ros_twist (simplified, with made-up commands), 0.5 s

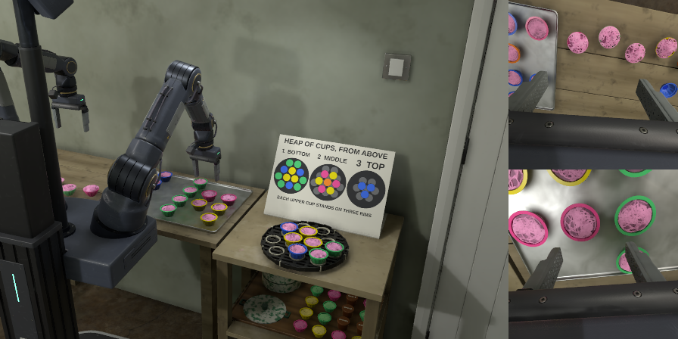R 542 -226 848, 8 -1 -100, 12 99 0, 78. L 410 252 1031, 0 0 -100, 0 100 0, 110. Base. Camera -1058 -902 1644, 87 27 -41, 30 -95 2

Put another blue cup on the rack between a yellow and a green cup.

right_twist: {linear: {x: 0.089, y: 0.219, z: -0.001}, angular: {x: 0.02, y: 0.00, z: 0.25}}
right_gripper: {position: 0.078}
left_twist: {linear: {x: 0.000, y: 0.000, z: 0.000}, angular: {x: 0.00, y: 0.00, z: 0.00}}
left_gripper: {position: 0.110}
cmd_vel: {linear: {x: 0.000, y: 0.000}, angular: {z: 0.000}}
